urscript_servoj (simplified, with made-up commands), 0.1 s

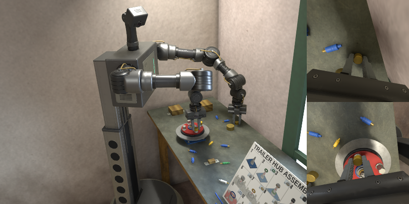R joints 90 -5 -114 106 -67 -7 85, 380 8 99, 0 0 -100, -90 -43 0, 24. L joints 83 18 -124 62 -55 9 46, 608 254 15, 0 0 -100, 100 -5 0, 24. Torso joints 796. Base. Camera 607 -1437 971, -28 86 -43, 96 27 -9
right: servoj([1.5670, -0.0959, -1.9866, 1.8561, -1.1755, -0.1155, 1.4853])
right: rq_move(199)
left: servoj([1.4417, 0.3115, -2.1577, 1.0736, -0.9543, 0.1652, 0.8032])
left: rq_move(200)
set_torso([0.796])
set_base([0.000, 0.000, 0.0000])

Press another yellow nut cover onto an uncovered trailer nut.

right: servoj([1.5642, -0.0982, -1.9887, 1.8513, -1.1745, -0.1165, 1.4831])
right: rq_move(165)
left: servoj([1.4773, 0.3344, -2.1395, 1.1371, -0.9841, 0.1516, 0.8251])
left: rq_move(213)
set_base([0.000, 0.000, -0.0002])
